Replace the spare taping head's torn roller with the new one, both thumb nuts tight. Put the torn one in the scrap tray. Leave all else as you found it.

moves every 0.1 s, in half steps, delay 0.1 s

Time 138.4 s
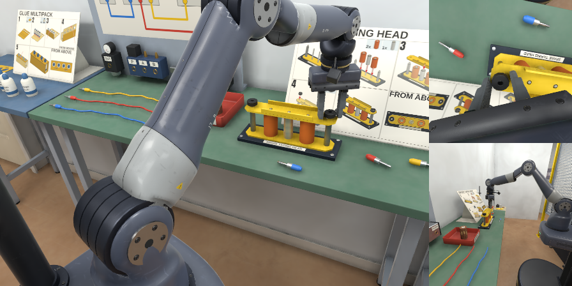C534 R566616441501600500400501494036e508531386

R499500498500388500500
R499498498502390500500
R500498498502390500500
R500498498500390500500
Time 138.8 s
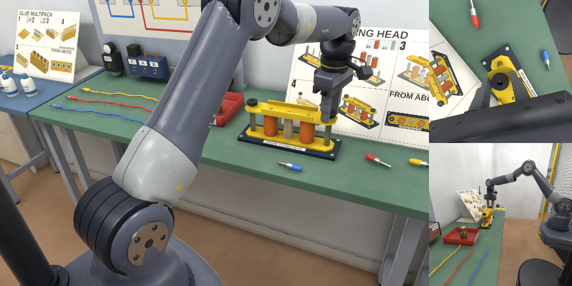C534 R566616441501600500438501422036e508531385

R499498498500388500500
R498498500500390498500
R499498498500390498500
R499498498500398500500
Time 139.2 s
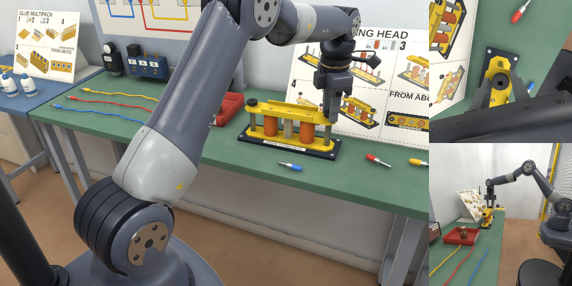C534 R566616441501600500517500401036e508531385

R500498498500434500500
hold
hold
R499498498500500500464
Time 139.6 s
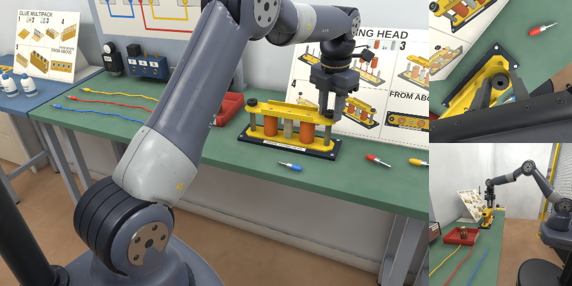C534 R566616441501600500553499415036e508531386

hold
hold
hold
hold
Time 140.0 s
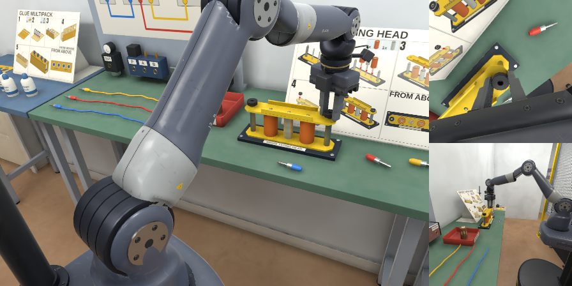C534 R566616441501600500554499416029e508531386

hold
R499498498500548500500
R499498498500594500500
R499498498500610500500
R499498498500610500500
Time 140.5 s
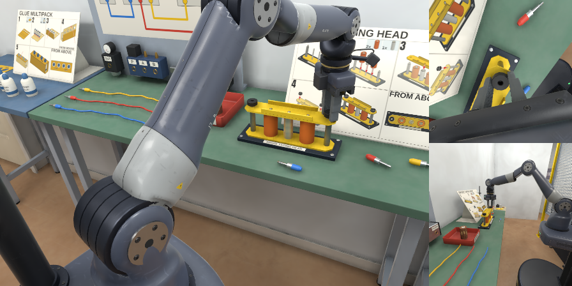C534 R566616441501600500512500401029e508531386

R499498498500610500500
R499498498500610500500
R499498498500612500500
R499498498500612500500
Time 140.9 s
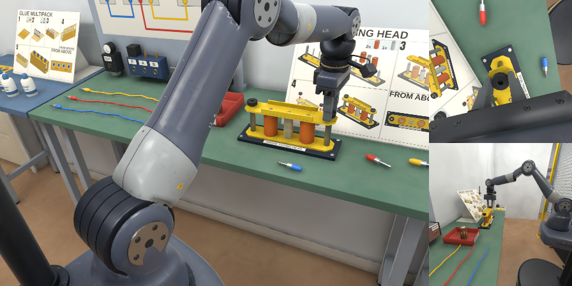C534 R566616441501600500443500418029e508531386

R499498498500612500500
R499498498500610500500
R499498498500610500500
R499498498500612500500
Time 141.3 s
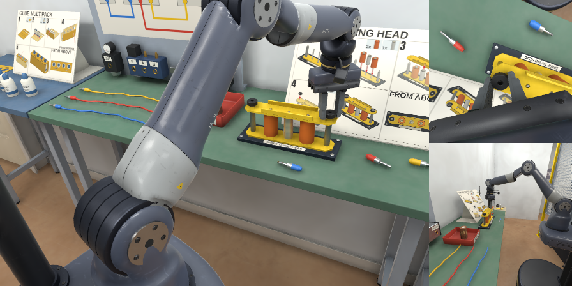C534 R566616441501600500401501488029e508531386

R499498498500612500500
R499498498500610500500
R499498498500612500500
R499498498500610500500
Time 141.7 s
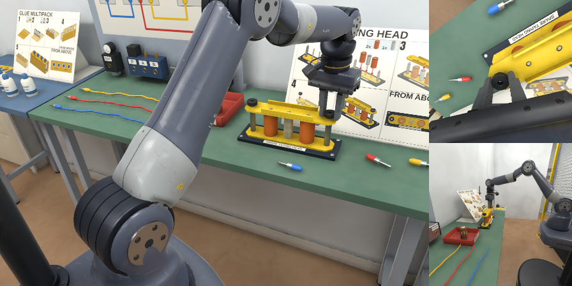C534 R566616441501600500432501573029e508531385

R499498498500610500500
R499498498500612500500
R499498498500610500500
R499498498500610500500
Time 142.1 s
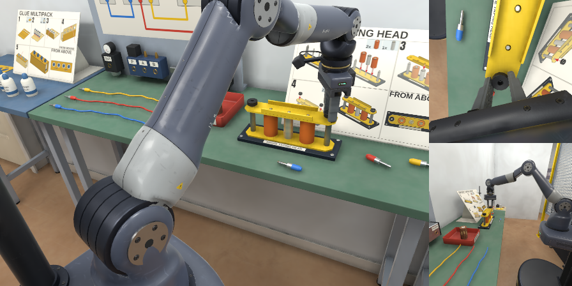C534 R566616441501600500509500600029e508531385

R499498498500610500500
R499496498500612500500
R499496498500610500500
R499496498500610500500
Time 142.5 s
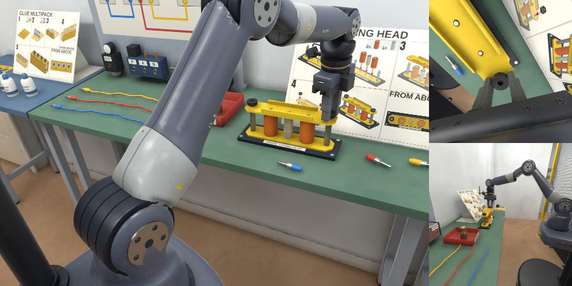C534 R566616441501600500574499568029e508531385

R499496498500612500500
R499496498500612500500
R499496498500610500500
R499496498500604500510
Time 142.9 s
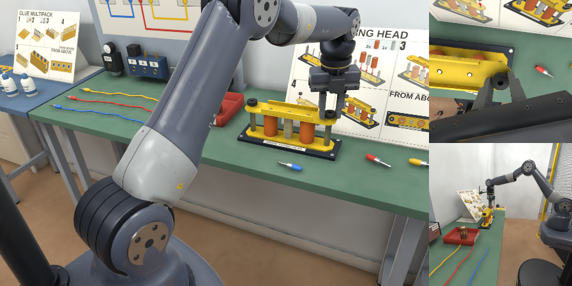C534 R566616441502600500600498491029e508531385

R499496498500564500507
R499498498500522500500
hold
R500500500500492500500
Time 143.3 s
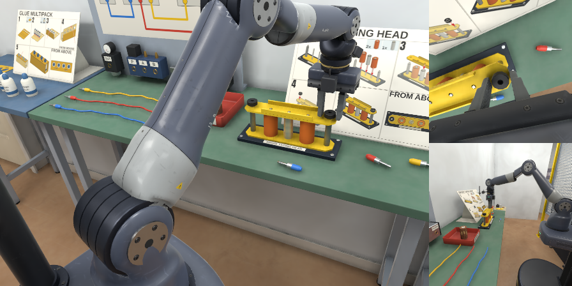C534 R566616441501600500583499444036e508531385

R500498500500452500500
R499498498500412500500
R499498498500394500500
R499498498500388500500
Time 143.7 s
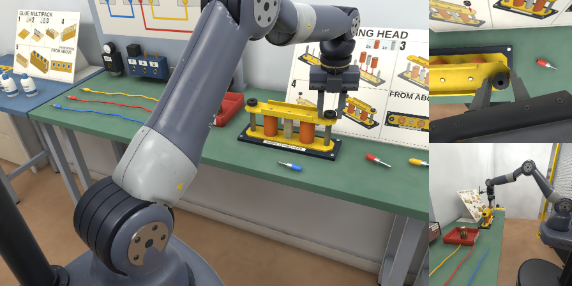C534 R566616441501600500599498485036e508531386

R500500498500388500500
R499500498502390500500
R499498498500390500500
R499496498500388500500
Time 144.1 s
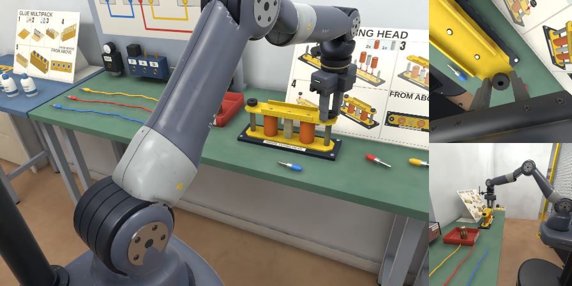C534 R566616441501600500583499555036e508531385

R499498498500390500500
R500498498500392500500
R500498498500390500500
R499498498500390500500
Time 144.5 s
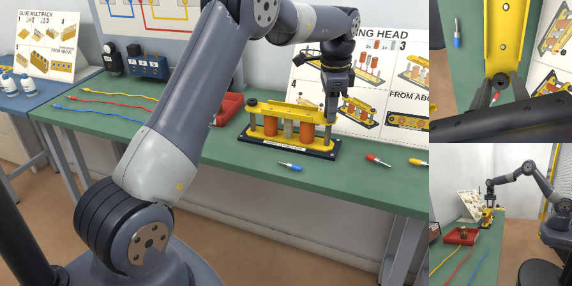C534 R566616441502600500514500599036e508531385

R499498498500390500500
R499498498500388500500
R499498498500388500500
R499498498500396500500
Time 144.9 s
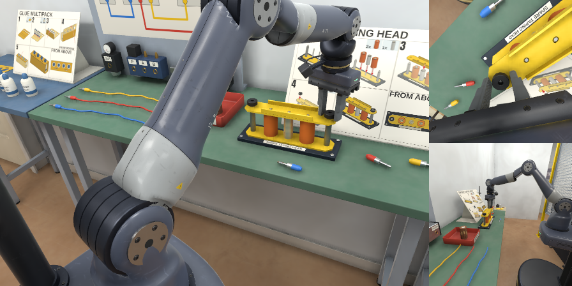C534 R566616441501600500428501570036e508531385

R500498498500434500500
hold
hold
R498498500500500500464
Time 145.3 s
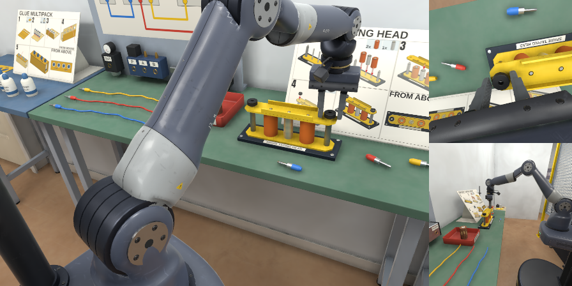C534 R566616441501600500407501537036e508531385

hold
hold
hold
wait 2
R499500498500548500500
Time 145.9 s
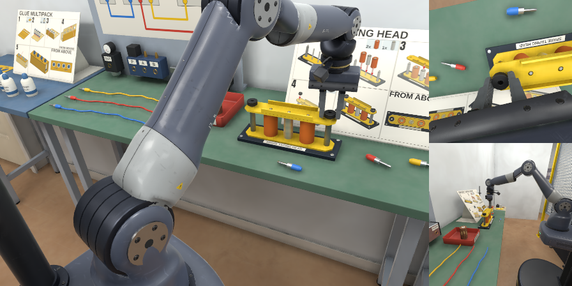C534 R566616441501600500407501537029e508531386

R499500498500594500500
R499500498500610500500
R499498498500608500500
R499498498500610500500
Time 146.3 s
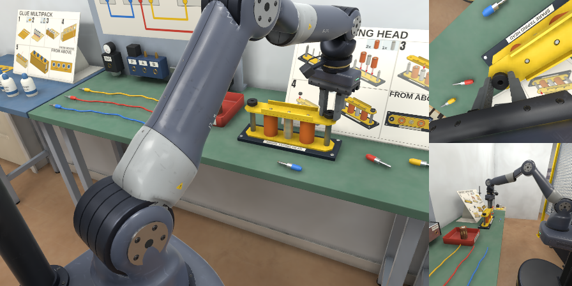C534 R566616441501600500440501580029e508531385

R499498498500612500500
R499498498500612500500
R499498498500612500500
R499498498500610500500
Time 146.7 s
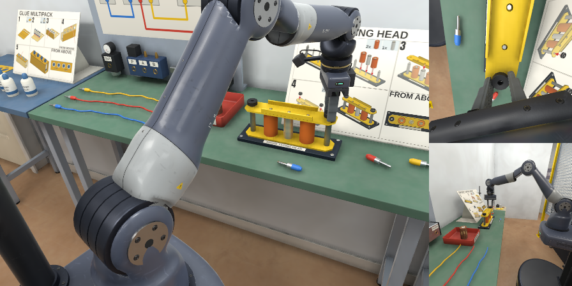C534 R566616441501600500520500598029e508531385

R499498498500608500500
R499498498500610500500
R499498498500612500500
R499498498500614500500
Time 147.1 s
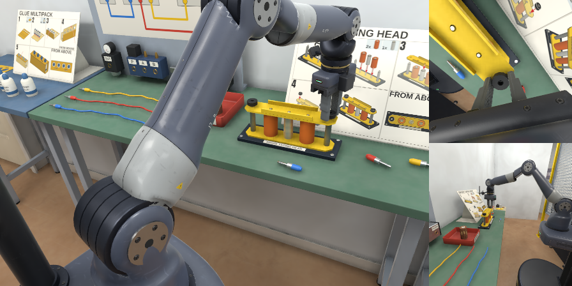C534 R566616441501600500585499553029e508531385

R499498498500614500500
R499498498500614500500
R499498498500608500500
R499498498500570500500
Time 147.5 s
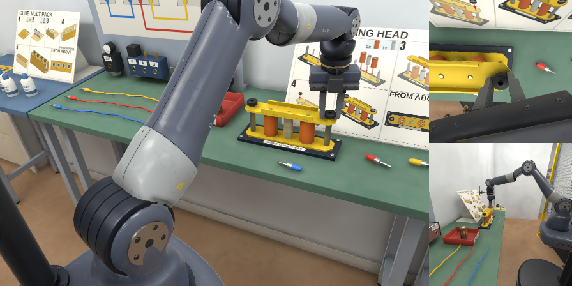C534 R566616441501600500596499473028e508531386

R499498498500528500500
hold
hold
R499498498500504500517
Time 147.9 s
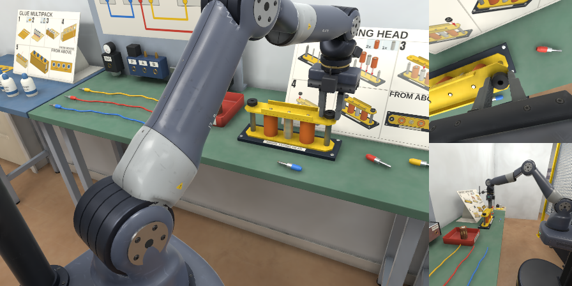C534 R566616441501600500584499446029e508531386

hold
hold
hold
hold
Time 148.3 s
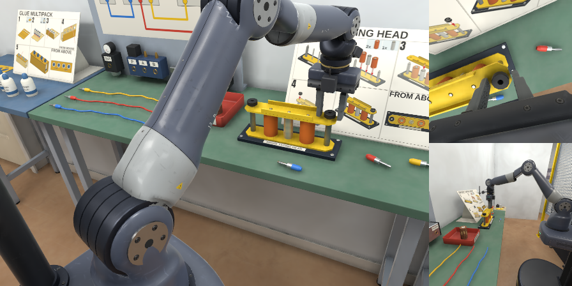C534 R566616441501600500583499445046e508531385

hold
R500474498502500500524
R499448498
R490428489505494495500
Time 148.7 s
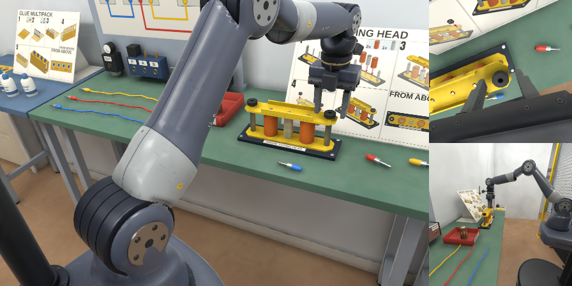C534 R566612441501600500583499445059e507530385

R481424483509490490500
R475434475512486484500
R470452470515482481500
R469464468515482481500
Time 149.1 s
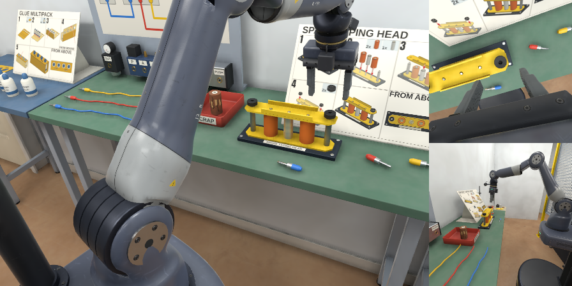C534 R562598437510599508587495452070e499520377

R467468467515482481500
R467472465513482479500
R471474468513482479500
R482482481
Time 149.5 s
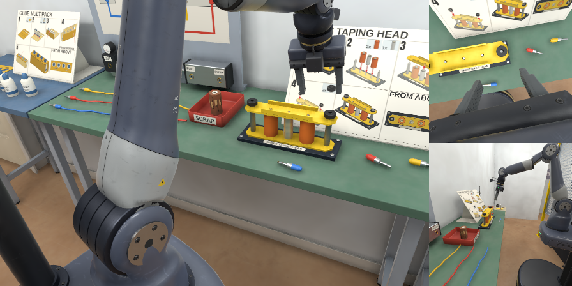C534 R555592430523595521592486463070e486509365

R494492492
R500500498500500500500
hold
hold
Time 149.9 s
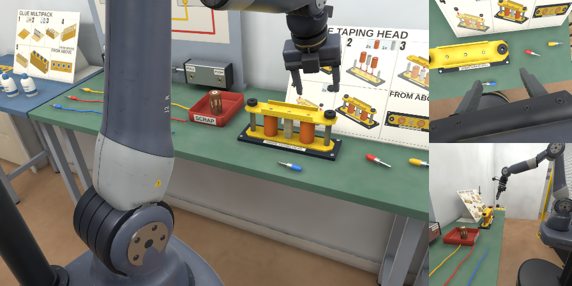C534 R553590429526594524592483466070e482506360

hold
hold
hold
hold
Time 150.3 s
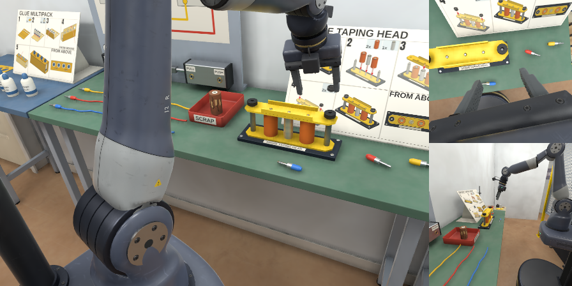C534 R553590429526594524592483466070e482506360

hold
hold
hold
hold
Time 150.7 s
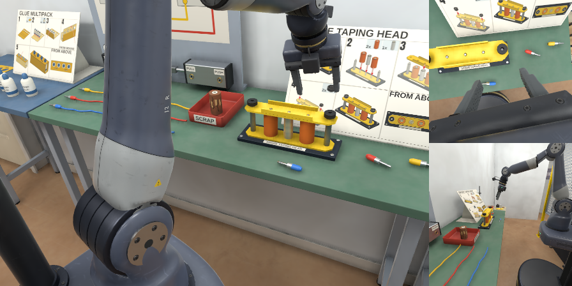C534 R553590429526594524592483466070e482506360

done
